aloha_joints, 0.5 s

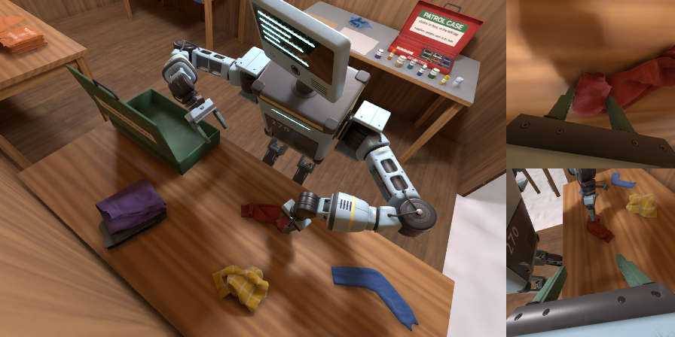R joints 105 84 -67 133 132 -62 -46, 346 -212 249, 0 77 -64, 100 -2 -3, 90. L joints 119 52 -110 126 -96 67 59, 387 193 35, -4 -15 -99, -24 -96 15, 58. Torso joints 403. Base. Camera 846 219 941, -53 -26 -81, -57 81 11
[2.070, 0.915, -1.926, 2.197, -1.673, 1.163, 1.033, 0.53, 1.824, 1.474, -1.169, 2.322, 2.300, -1.077, -0.805, 0.82, 0.403, 0.000, 0.000, 0.000]

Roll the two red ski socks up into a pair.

[2.041, 0.908, -1.937, 2.185, -1.707, 1.145, 1.037, 0.53, 1.824, 1.474, -1.169, 2.322, 2.299, -1.077, -0.805, 0.82, 0.403, 0.000, 0.000, 0.000]
